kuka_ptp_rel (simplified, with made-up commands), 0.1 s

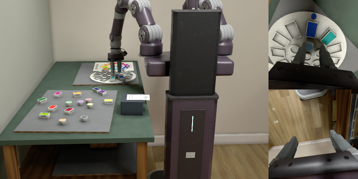R joints -24 36 24 98 0 22 24, 412 -36 77, 0 0 -100, 0 100 0, 94. L joints 29 37 26 94 0 23 1, 407 379 70, 1 0 -100, -50 87 0, 38. Torso joints 738. Base. Camera -1643 347 637, 95 -4 -32, -4 -100 0

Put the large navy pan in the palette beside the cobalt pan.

L: PTP_REL {A1 2.72, A2 -1.77, A3 1.13, A4 2.43, A5 0.28, A6 -1.80, A7 -2.16}
L: GRIP(42.0)
